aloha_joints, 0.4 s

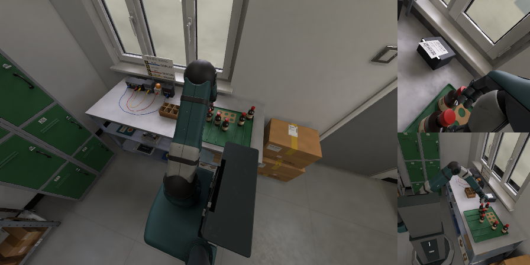R joints 86 42 99 2 0, 118 -619 913, 0 1 -100, 7 -100 -1, 41, tips 15 18 124, 23 75 125, 6 75 125. Torso joints 664. Base. Head -72 54. Camera -37 102 1606, 18 -55 -81, -95 -32 0
[1.502, 0.737, 1.721, 0.043, 0.000, 0.43, 0.015, 0.018, 0.124, 0.023, 0.075, 0.125, 0.006, 0.075, 0.125, 0.664, 0.000, 0.000, 0.000, -1.249, 0.949]

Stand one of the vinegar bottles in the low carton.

[1.502, 0.749, 1.706, 0.040, 0.000, 0.43, 0.015, 0.018, 0.124, 0.023, 0.074, 0.125, 0.006, 0.074, 0.125, 0.664, 0.000, 0.000, 0.000, -1.248, 0.949]
